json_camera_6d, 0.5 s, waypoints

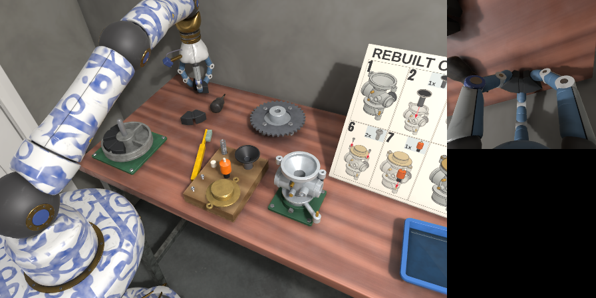R -78 -208 1092, 10 72 69, -15 -67 73, 36, tips 0 -27 146, 23 13 146, -22 13 146. Base. Camera 633, -10 -71 -69
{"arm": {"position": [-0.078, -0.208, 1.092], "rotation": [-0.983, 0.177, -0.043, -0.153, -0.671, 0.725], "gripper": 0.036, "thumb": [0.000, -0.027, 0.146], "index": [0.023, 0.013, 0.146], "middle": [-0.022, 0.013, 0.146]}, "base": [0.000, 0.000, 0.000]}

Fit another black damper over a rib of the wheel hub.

{"arm": {"position": [-0.110, -0.237, 1.020], "rotation": [-0.943, 0.330, 0.049, -0.258, -0.815, 0.519], "gripper": 0.021, "thumb": [0.000, -0.011, 0.139], "index": [0.003, 0.001, 0.136], "middle": [-0.001, 0.001, 0.136]}, "base": [0.000, -0.001, 0.000]}
